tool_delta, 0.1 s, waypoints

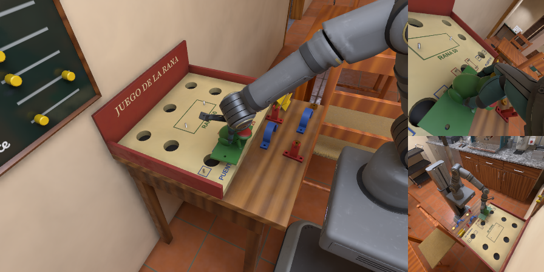R 47 526 533, -16 99 7, 40 0 92, 44, tips 12 10 105, 17 68 105, 3 64 106. Base. Camera 623, -5 70 71, 100 8 0

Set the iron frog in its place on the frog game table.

R547534508501501497485t503533492i500480496m501487496 B501500500
